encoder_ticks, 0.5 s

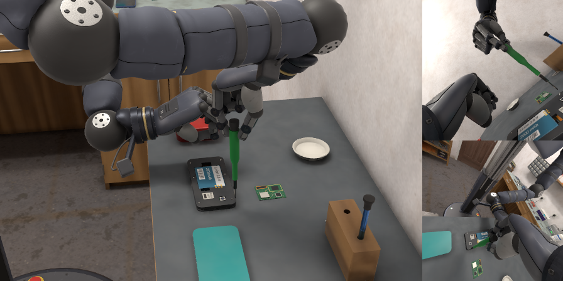R joints 57 25 -66 63 95 -102 -117, 495 -149 1028, -2 4 -100, -88 46 4, 2, tips 15 35 124, 20 59 125, 6 45 63, -10 43 56, -22 42 50. L joints 21 -2 -86 60 -75 -90 107, 485 -37 958, 84 25 -49, -51 3 -86, 0, tips 21 -44 80, 18 -48 125, 6 -43 74, -10 -40 67, -22 -39 60. Torso joints 920. Base. Camera 509 -868 1489, -6 83 -56, 100 7 -1
2697,2331,1301,2767,3129,888,712,2,15,35,124,20,59,125,6,45,63,-10,43,56,-22,42,50,2290,2029,1066,2730,1197,1029,3261,0,21,-44,80,18,-48,125,6,-43,74,-10,-40,67,-22,-39,60,920,0,0,2048

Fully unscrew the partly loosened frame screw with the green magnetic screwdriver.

2697,2331,1300,2767,3129,888,712,0,20,58,115,20,37,115,6,45,63,-11,42,56,-22,42,50,2290,2029,1066,2730,1197,1029,3261,0,21,-44,80,17,-48,124,6,-43,75,-10,-40,67,-22,-39,60,920,0,0,2048
